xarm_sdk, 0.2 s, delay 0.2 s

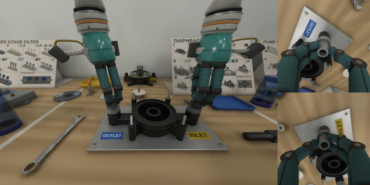R 424 -160 92, 0 0 -100, -97 25 0, 19, tips 0 -19 146, 12 16 147, -12 17 146. L 422 75 93, 2 -9 -100, 87 49 -3, 18, tips 0 18 145, 12 -17 146, -12 -17 146. Base. Head 0 25. Camera 200 0 211, 91 0 -42, 0 -100 0
right.set_servo_cartesian([424.0, -160.1, 92.1, 180.0, 0.0, -104.5])
right.set_gripper_position(125)
right.move_thumb(0.0, -19.3, 145.8)
right.move_index(11.5, 16.2, 147.1)
right.move_middle(-11.5, 16.6, 146.3)
left.set_servo_cartesian([422.4, 74.7, 92.8, -178.3, 5.0, 119.8])
left.set_gripper_position(123)
left.move_thumb(0.0, 18.4, 145.4)
left.move_index(11.5, -17.0, 146.5)
left.move_middle(-11.5, -17.0, 146.5)
base.move(0.0, 0.0, 0.0)
head.move(0.0, 25.1)

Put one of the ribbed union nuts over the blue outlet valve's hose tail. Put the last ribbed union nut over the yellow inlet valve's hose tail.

right.set_servo_cartesian([423.3, -160.4, 138.1, 180.0, 0.0, -104.2])
right.set_gripper_position(210)
right.move_thumb(0.0, -27.6, 144.9)
right.move_index(11.5, 26.8, 146.2)
right.move_middle(-11.5, 26.2, 146.4)
left.set_servo_cartesian([424.7, 80.0, 135.5, -178.3, 5.0, 120.3])
left.set_gripper_position(212)
left.move_thumb(0.0, 28.2, 145.4)
left.move_index(11.5, -26.8, 146.6)
left.move_middle(-11.5, -26.8, 146.5)
base.move(0.0, 0.2, 0.0)
head.move(0.1, 25.0)
